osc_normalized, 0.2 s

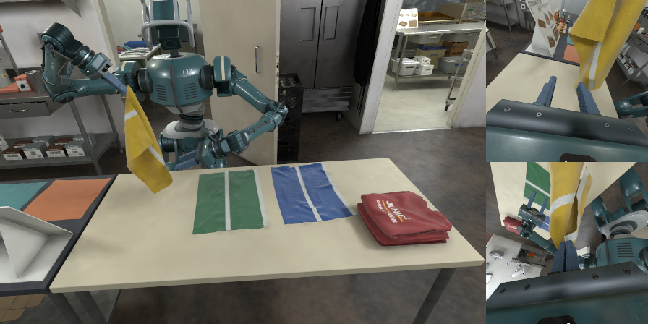R 440 -98 1271, -23 56 -79, -68 -68 -28, 2. L 515 63 1026, -1 -94 -34, -100 1 1, 41. Base. Camera 1327 273 1524, -85 0 -53, 3 100 -5

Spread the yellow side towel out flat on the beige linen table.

[0.000, 0.000, 0.000, 0.000, 0.000, 0.000, 1.00, 0.000, 0.000, 0.000, 0.000, 0.000, 0.000, 0.26, 0.000, 0.000, 0.000]
